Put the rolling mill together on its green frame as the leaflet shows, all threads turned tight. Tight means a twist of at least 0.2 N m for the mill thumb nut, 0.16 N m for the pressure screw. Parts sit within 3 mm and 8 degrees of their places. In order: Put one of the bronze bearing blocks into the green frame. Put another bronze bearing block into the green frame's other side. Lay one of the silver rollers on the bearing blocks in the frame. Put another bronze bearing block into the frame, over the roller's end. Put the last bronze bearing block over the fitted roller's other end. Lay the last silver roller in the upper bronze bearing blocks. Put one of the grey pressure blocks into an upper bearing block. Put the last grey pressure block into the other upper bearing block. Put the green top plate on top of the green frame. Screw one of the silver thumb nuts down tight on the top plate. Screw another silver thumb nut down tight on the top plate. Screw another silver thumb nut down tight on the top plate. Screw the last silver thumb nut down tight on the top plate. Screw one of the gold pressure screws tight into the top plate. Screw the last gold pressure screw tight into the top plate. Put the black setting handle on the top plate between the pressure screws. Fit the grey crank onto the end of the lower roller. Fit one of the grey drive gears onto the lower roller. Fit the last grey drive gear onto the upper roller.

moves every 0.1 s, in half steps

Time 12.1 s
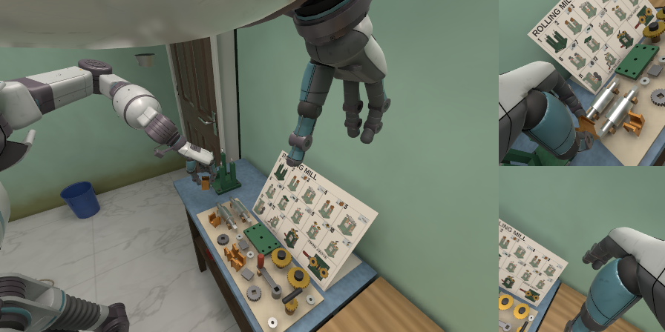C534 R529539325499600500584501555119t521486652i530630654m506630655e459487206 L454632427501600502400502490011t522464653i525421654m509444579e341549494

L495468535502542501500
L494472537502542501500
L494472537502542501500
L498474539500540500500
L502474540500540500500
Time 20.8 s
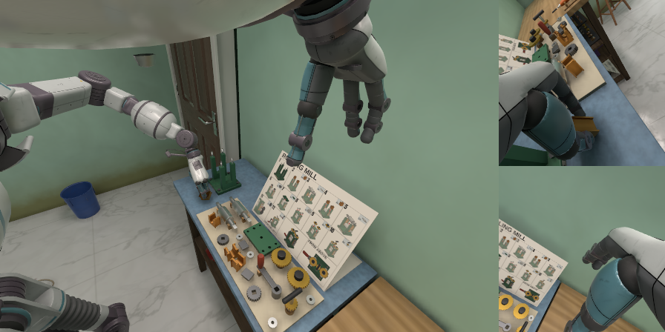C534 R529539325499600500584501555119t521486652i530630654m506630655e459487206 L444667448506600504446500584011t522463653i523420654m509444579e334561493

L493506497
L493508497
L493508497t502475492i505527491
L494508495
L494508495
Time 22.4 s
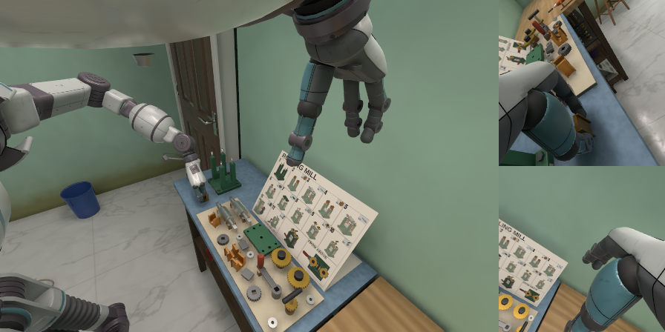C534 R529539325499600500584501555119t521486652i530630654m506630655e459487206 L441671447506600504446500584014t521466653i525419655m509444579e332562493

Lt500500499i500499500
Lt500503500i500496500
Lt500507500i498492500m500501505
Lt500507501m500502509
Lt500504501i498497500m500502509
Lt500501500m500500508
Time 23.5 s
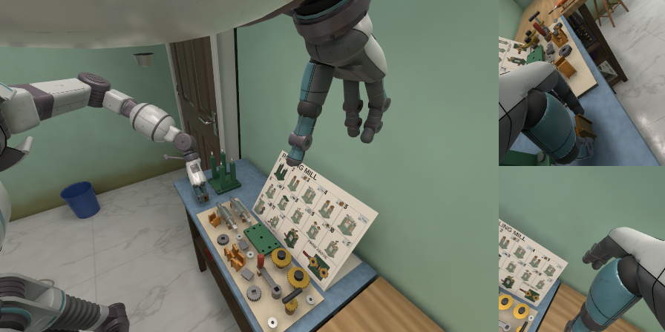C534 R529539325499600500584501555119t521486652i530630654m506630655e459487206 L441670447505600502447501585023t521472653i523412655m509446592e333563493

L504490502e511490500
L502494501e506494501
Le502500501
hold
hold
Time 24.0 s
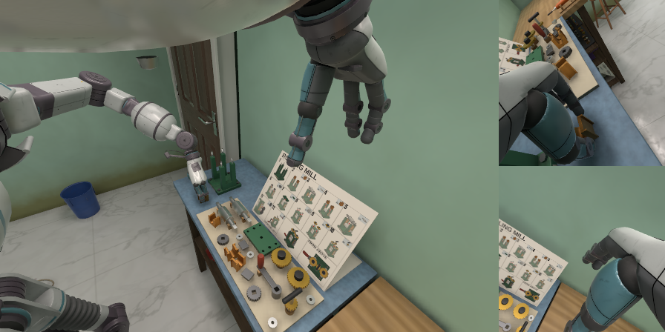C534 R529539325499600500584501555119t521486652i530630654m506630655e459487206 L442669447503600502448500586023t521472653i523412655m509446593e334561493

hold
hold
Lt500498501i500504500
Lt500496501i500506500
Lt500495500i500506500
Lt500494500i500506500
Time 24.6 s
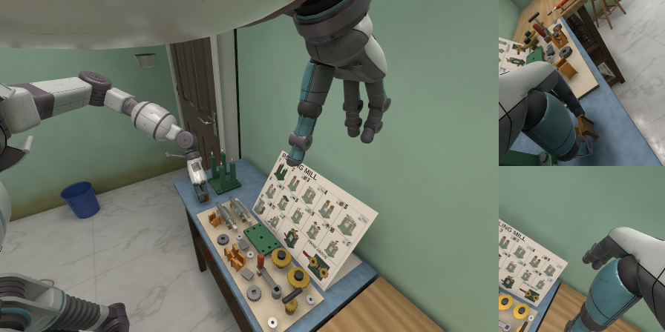C534 R529539325499600500584501555119t521486652i530630654m506630655e459487206 L442669447503600502448500585018t521469654i523417655m509446593e334561493

Lt500494500i501506500
Lt500495500i501506500
Lt500498499
Lt501487496i502514496m500500498
Lt502477492i504524491m500501496
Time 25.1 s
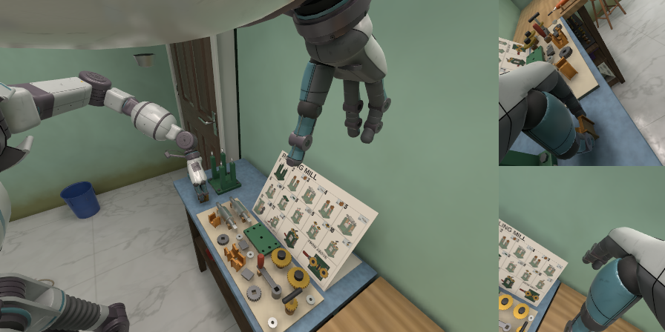C534 R529539325499600500584501555119t521486652i530630654m506630655e459487206 L442669447503600502448500586012t521466653i523421656m509446592e334561493

Lt503471491i505528489
Lt503472491m500500496
Lt503471491i504527490m500500496
Lt504471491m500500496
Lm500500496
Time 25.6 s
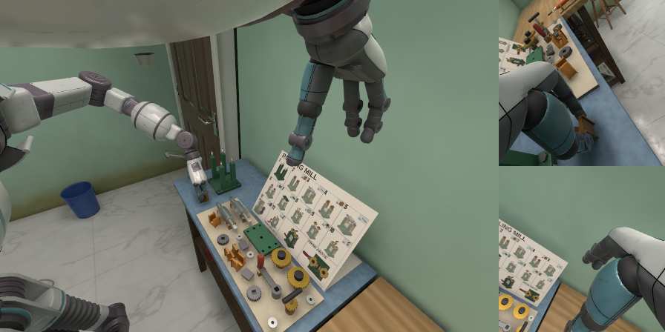C534 R529539325499600500584501555119t521486652i530630654m506630655e459487206 L442669447503600502448500585010t520465653i523422655m509447586e334561493

L500494500
L500476500m500500496
L500456500
L502436501
L499424502t505471490m500499498e481466503
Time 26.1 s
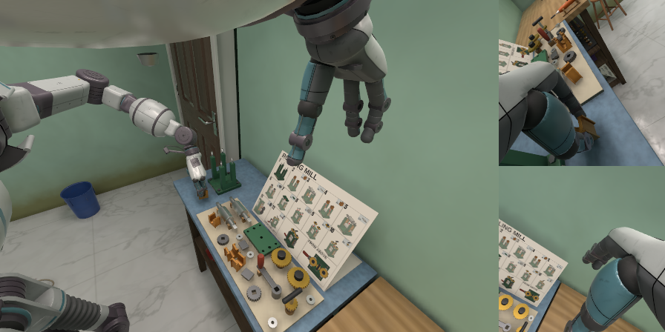C534 R529539325499600500584501555119t521486652i530630654m506630655e459487206 L442661447503600502448500585010t520465653i523422655m509447581e332559493

L500410500e479460502
L499400502e478460501
L500396500m500498499e476462500
L500400500e483466499
L502402501e486468498
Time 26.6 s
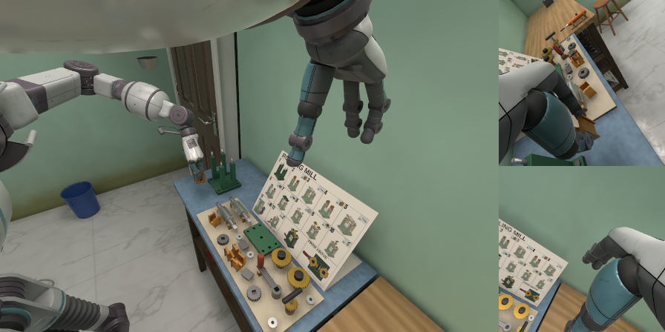C534 R529539325499600500584501555119t521486652i530630654m506630655e459487206 L441638447504600502448500586011t521464653i523422655m509444579e326549494

L500412500e486472498
L500432500e487480499
L502452501e494486499
L499476502
hold
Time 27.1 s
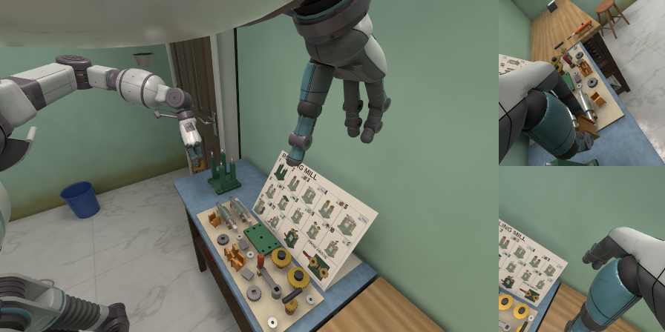C534 R529539325499600500584501555119t521486652i530630654m506630655e459487206 L441622447503600502448500586011t521464653i523422655m509444579e323544493

L500498500
hold
hold
hold
L520496513
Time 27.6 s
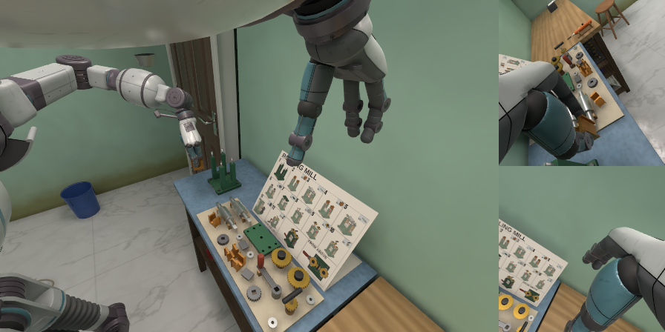C534 R529539325499600500584501555119t521486652i530630654m506630655e459487206 L442622447503600502448500586011t521464653i523422655m509444579e323544493

L544492529501498498500
L571492547502494495500e549496502
L587494556503492493500e558496502
L595496562503492493500e565498501
L592500559503492493500e568504500
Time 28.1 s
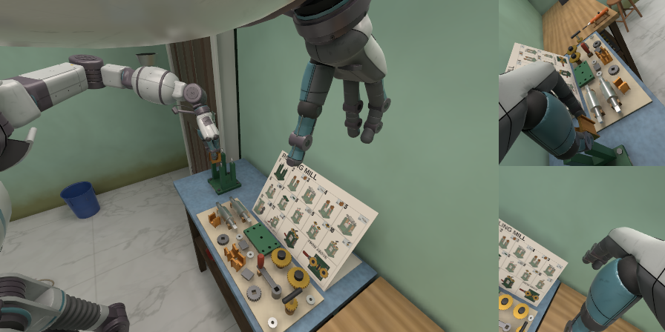C534 R529539325499600499584501555119t521486652i530630654m506630655e459487206 L461621460507600503444501583011t521464653i523422655m509444579e336544494

L574512546e555508498
L548528530502496495500e540514498
L524536515502498496500e521516498
L506538505t505472491e509516500
L498524499e503510499
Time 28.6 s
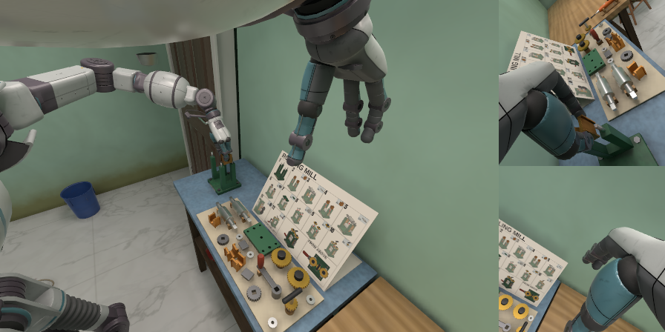C534 R529539325500600499584501555119t521486652i530630654m506630655e459487206 L470628466509600504442502582012t521464653i523422655m509444579e345548493

L498510499e498504499
Le498498499
hold
hold
hold
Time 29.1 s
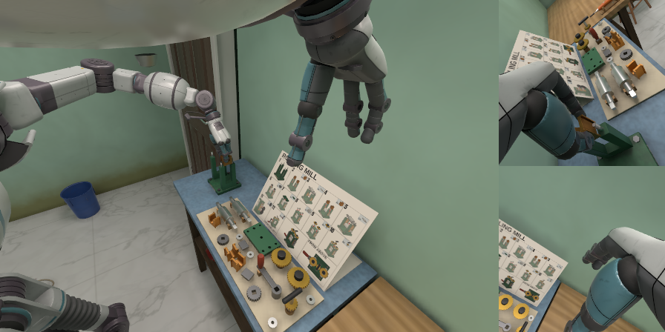C534 R529539325499600500584501555119t521486652i530630654m506630655e459487206 L470629466509599504442502582012t522465653i523422655m509444579e345548493

hold
hold
L500500500501502498500
L500504500503506499500
L500508500504508500500
L500508500
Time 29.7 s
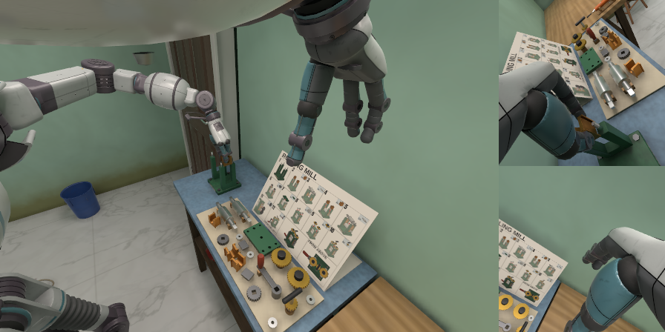C534 R529539325499600500584501555119t521486652i530630654m506630655e459487206 L470630466510599506445501583012t522465653i523422655m509444579e346549493

L500510500
L500510500
L500508500
hold
hold
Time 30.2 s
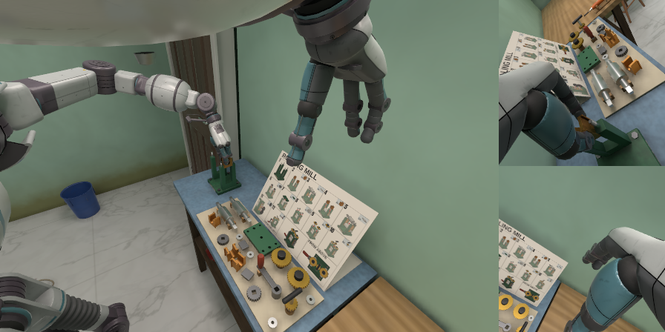C534 R529539325499600500584501555119t521486652i530630654m506630655e459487206 L470632466510599506445500584012t522465653i523422655m509444579e346550493

hold
L500518500
L500538500e507514499
L498556499e509520500
L500554500e509520500
L499556497e510524498
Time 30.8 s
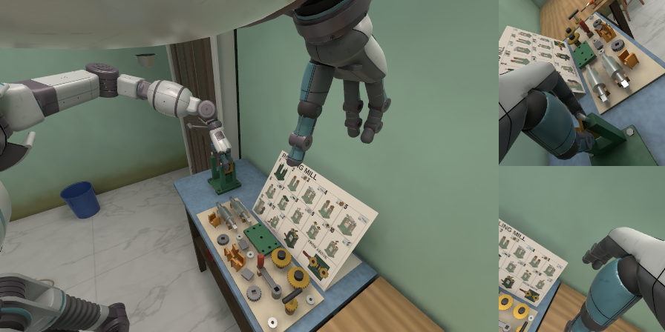C534 R529539325499600499584501555119t521486652i530630654m506630655e459487206 L470642466510599506445500584012t522464653i523422655m509444579e348553493

L499554497e510524498
L498552499e510524498
L498554499e510526498
L500538500e506518496
L499522497e503510497
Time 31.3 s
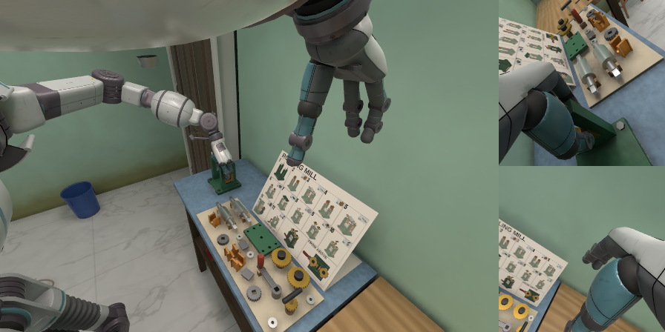C534 R529539325499600500584501555119t521486652i530630654m506630655e459487206 L470655466510599506445500584012t522464653i523422655m509444579e351559492

L498506499e503502499
L498502499
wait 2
L498500499t503478494i504521493
Lt501493498i501507498
Lt500501500i500499500
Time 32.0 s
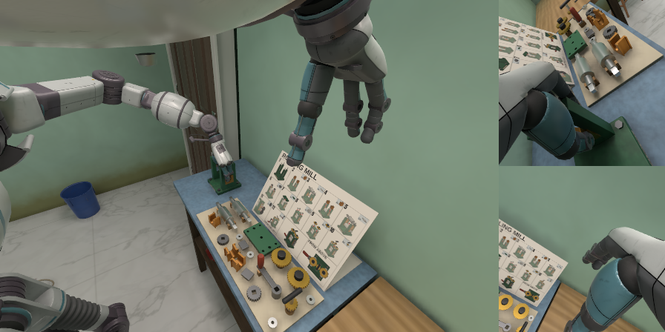C534 R529539325499600500584501555119t521486652i530630654m506630655e459487206 L470656466510599506445500584013t522465653i523421655m509444579e351560492

hold
L500500500t500501500
Li500500499
Lt501503500i500498500
Lt501506500i499493500m500501504
Lt500508500i499491500m500502508
Lt499504500i499494500m500502509
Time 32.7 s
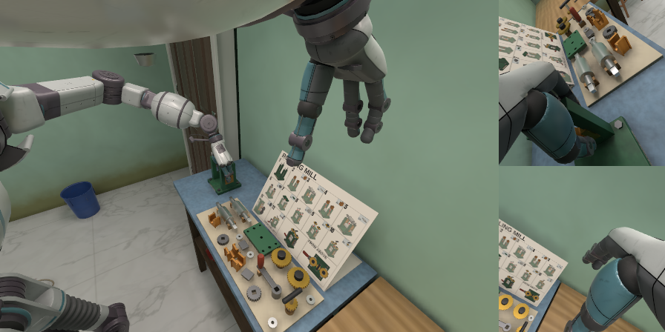C534 R529539325499600500584501555119t521486652i530630654m506630655e459487206 L470656466510599506445500584024t522473653i522412655m509446584e351560492

Lt499500500i500498500m500501509
hold
L500496500t500499500
L500476500m500499502
L500452500
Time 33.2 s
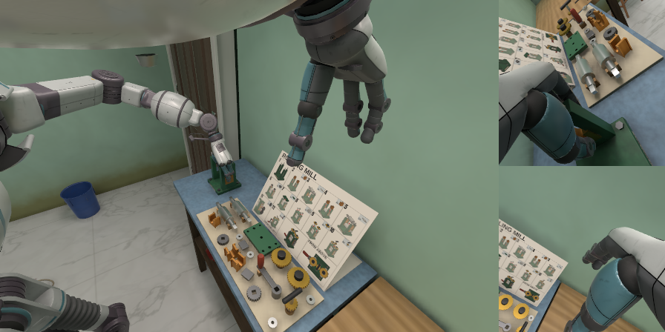C534 R529539325499600500584501555119t521486652i530630654m506630655e459487206 L470653466510599506445500584024t521472653i522411655m509446592e350559492

L500428500e487466505
L499418502e485460504
L499410502e485458504
L501408498e486460502
L497418481499498502500e488464501
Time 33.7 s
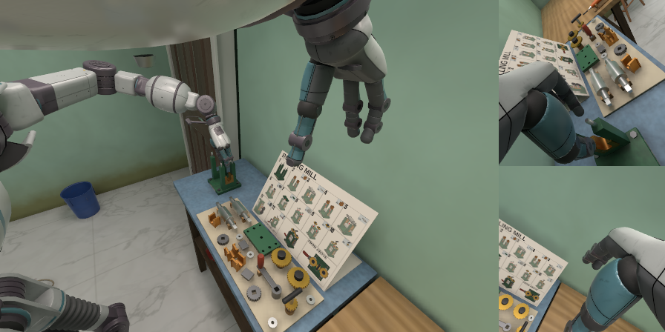C534 R529539325499600500584501555119t521486652i530630654m506630655e459487206 L470632465510599506445500584024t521472653i522411655m509445592e346550493

L495428458497496503500e491464500
L491458428497494503500
L488490405498492505500
L485514392498490505500
L487518391496490505500e519486497
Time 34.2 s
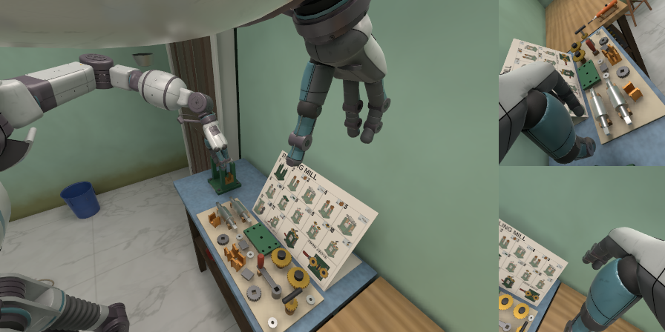C534 R529539325499600500584501555119t521486652i530630654m506630655e459487206 L467626445506600505440500580024t521472653i522411655m509445592e346544493

L485524392496490505500e523486497
L485524392496490505500e533486495
L486532395496490505500e537492495
L488540400495492502500e543496493
L488552414495492502500
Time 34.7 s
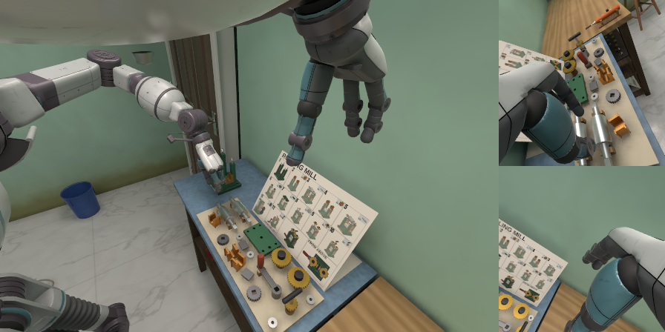C534 R529539325499600499584501555119t521486652i530630654m506630655e459487206 L464635419502600502433500574024t521472653i522411655m509445592e355541492

L490560430497492503500
L493554453
L495540472497498501500
L499520488
hold
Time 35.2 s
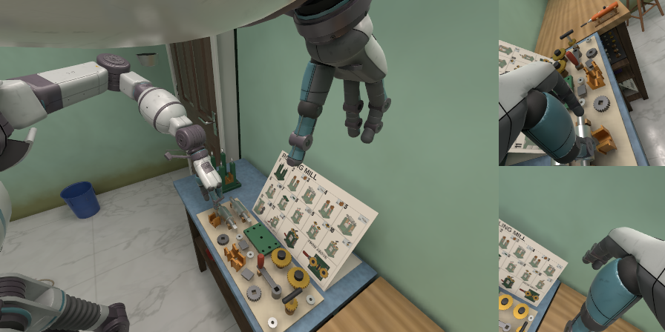C534 R529539325499600499584501555119t521486652i530630654m506630655e459487206 L462645410500600501431500572024t521472653i522411655m509445592e362545490

hold
hold
hold
L502520501500498500500t500503500i499498500e507502499
L504540502t500506500i499495500e514514498
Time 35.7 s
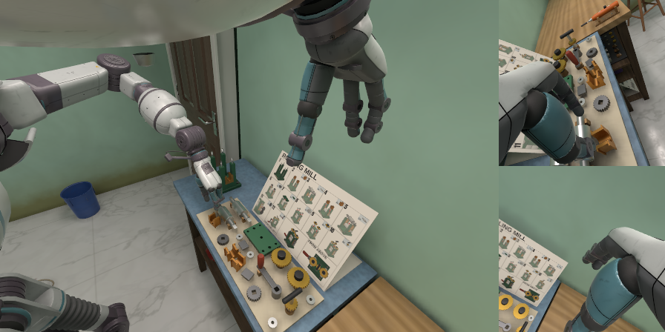C534 R529539325500600500584501555119t521486652i530630654m506630655e459487206 L462647410500600501430500572026t521474653i522410655m509445592e363545490

L504562502e520528496
L504568502498500499500e517536497
L502566501
L499558502
L500544500
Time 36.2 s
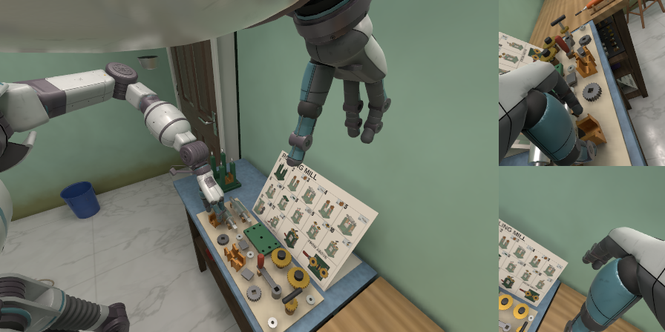C534 R529539325500600500584501555119t521486652i530630654m506630655e459487206 L463663410500600500430500572032t521478653i522406655m509445592e367553489

L500530500
L500518500
hold
L500500500
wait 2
Lt500494500i500505500
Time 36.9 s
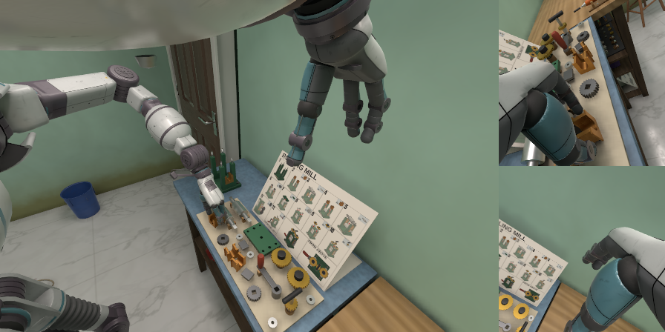C534 R529539325499600500584501555119t521486652i530630654m506630655e459487206 L463666410501600500430500572032t521478653i522406655m509445592e368556489

Lt500493500i501507500
Li501507500
Lt500495500i501507500
Lt500496500i501507500
Lt500496500i501507500
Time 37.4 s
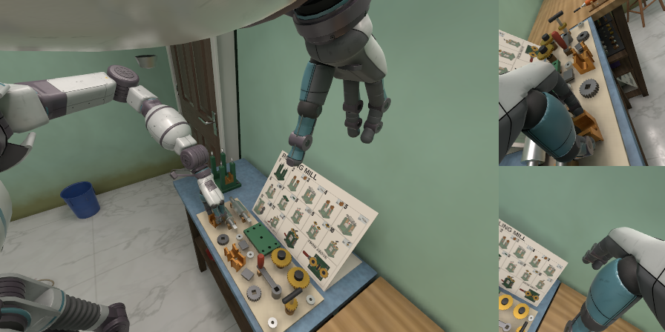C534 R529539325499600500584501555119t521486652i530630654m506630655e459487206 L463666410501600500430500572019t521470653i523416655m509445592e368556489

Lt500496500i500502500
Lt501495499i501508498
Lt501484496i502518495m500500497
Lt502475492i504527490m500501496
Lt503472491i505529490
Li505529490m500500496
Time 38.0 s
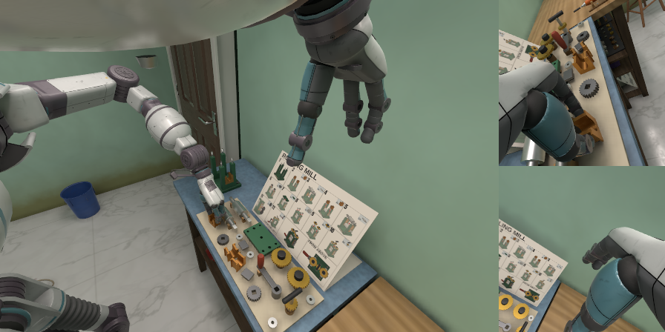C534 R529539325499600500584501555119t521486652i530630654m506630655e459487206 L463666410501600500430500572015t521468653i523419655m509446589e368556489

Lt503472491m500500496
Lm500500496
L500486500m500500496
L500464500
L499442502500496500500t503472492m500500496e488464503
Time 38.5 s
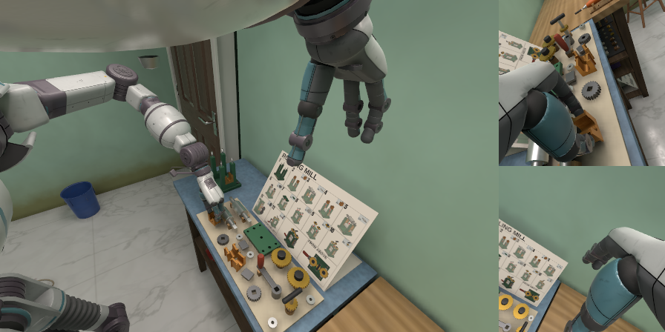C534 R529539325499600500584501555119t521486652i530630654m506630655e459487206 L463662410501600500430500571015t521467653i523419655m509446583e367555489

L496428505500490500500e478456505
L490442509500482500500m500499497
L484474512500470500500
L479502517499464502500
L478510519500460500500
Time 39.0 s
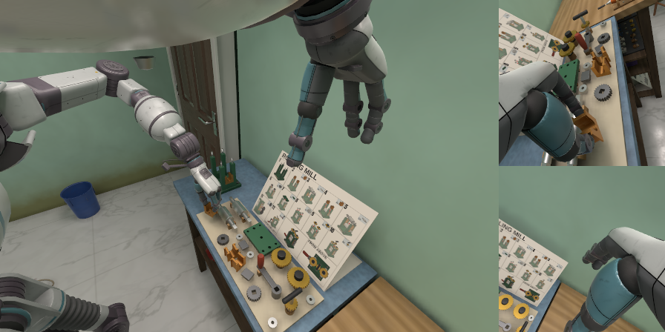C534 R529539325499600500584501555119t521486652i530630654m506630655e459487206 L460654413500600500416500554016t521468653i523419655m509445579e358551491

L478510519501460498500
L479510517501460498500
L479508517501460498500
L479508517501460498500e461540500
L477510516500460500500e466536498
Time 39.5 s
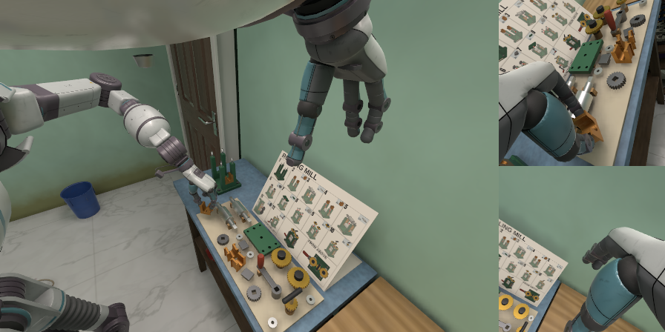C534 R529539325499600500584501555119t521486652i530630654m506630655e459487206 L454656418500600500403500522016t521468653i523419655m509445579e346563492

L479510517502460501500e473534497
L483520514502466501500e480534495
L487536510501478498500e493534492
L494544504501488498500
L497536501
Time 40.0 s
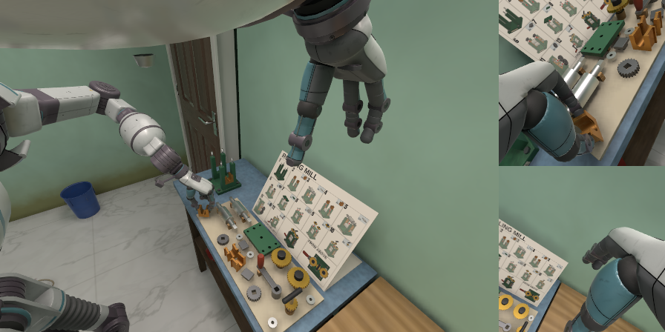C534 R529539325499600500584501555119t521486652i530630654m506630655e459487206 L451664421500600500400500501016t521468653i523419655m509445579e341571492

L501520498
hold
hold
hold
hold
L499500502t502478494i503522493
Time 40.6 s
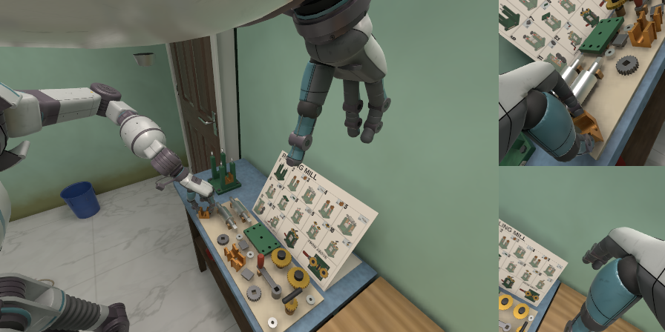C534 R529539325499600500584501555119t521486652i530630654m506630655e459487206 L451666421500600501400500501016t521468653i523419655m509445579e342573491

Lt501493498i501508498
L500500500t500501500i500499500
hold
Li500499500
Lt501500500
Lt501502500i500498500
Lt500506500i499493500m500501504
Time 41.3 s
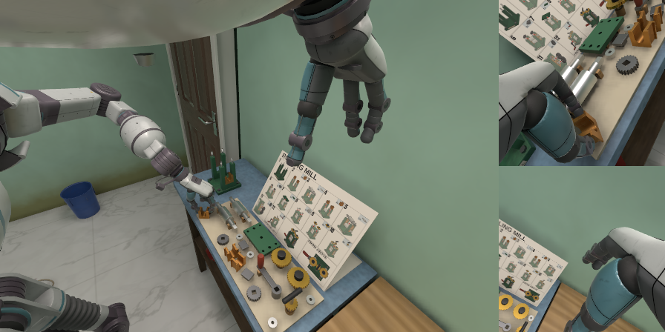C534 R529539325499600500584501555119t521486652i530630654m506630655e459487206 L451666421500600501400500501020t521471653i523416655m509445579e341573491

Lt500510500i499490500m500500507
Lt500507500m500500507
Lt500503500m499500508
Lm499500506
Lm500500505
